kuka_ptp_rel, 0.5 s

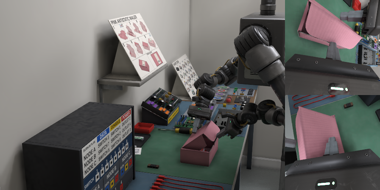R joints 37 26 -75 111 -47 -32 47, 352 21 121, 7 65 -76, 100 -1 8, 0. L joints -39 6 -51 127 42 -33 2, 225 41 123, 69 -27 -67, 5 -91 42, 0. Torso joints 928. Base. Camera -169 1807 814, 39 -88 -27, -91 -40 -1

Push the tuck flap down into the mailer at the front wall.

R: PTP_REL {A1 -0.06, A2 0.08, A3 0.01, A4 -0.03, A5 0.10, A6 0.08, A7 -0.14}
L: PTP_REL {A1 3.64, A2 -0.20, A3 1.95, A4 -3.05, A5 -2.55, A6 -1.91, A7 3.70}
